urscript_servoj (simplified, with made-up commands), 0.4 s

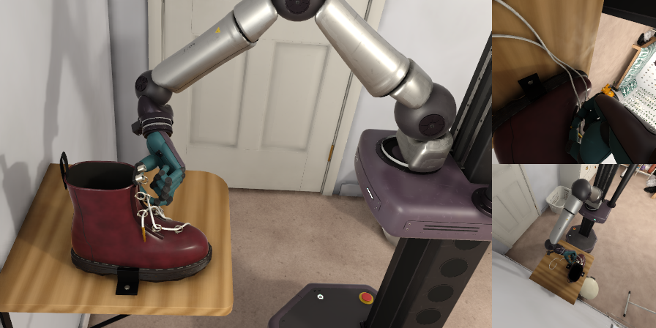R joints 5 55 -5 78 -126 -80 -64, 601 107 128, 42 85 -33, -81 19 -55, 0, tips 18 37 106, 19 52 107, 7 45 64, -10 42 57, -22 42 52. Torso joints 652. Base. Camera 507 815 748, -10 -80 -59, -99 5 11
servoj([0.0930, 0.9600, -0.0932, 1.3555, -2.1925, -1.4023, -1.1235])
rq_move(255)
set_thumb([0.018, 0.037, 0.106])
set_index([0.019, 0.052, 0.107])
set_middle([0.007, 0.045, 0.064])
set_ring([-0.010, 0.042, 0.057])
set_little([-0.022, 0.042, 0.052])
set_torso([0.652])
set_base([0.000, 0.000, 0.0000])

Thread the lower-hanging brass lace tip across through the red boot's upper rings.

servoj([0.1139, 1.0501, -0.0829, 1.2373, -2.1994, -1.5634, -0.9912])
set_thumb([0.018, 0.041, 0.104])
set_index([0.020, 0.049, 0.105])
set_base([0.000, 0.000, -0.0001])
